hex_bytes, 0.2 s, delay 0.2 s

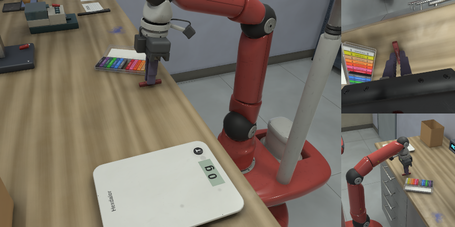R -54 391 676, -13 99 -4, 34 0 -94, 10. Camera 1312, 0 60 80, 100 0 0

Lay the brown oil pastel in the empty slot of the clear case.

7E87EA7918167C26DDEE6
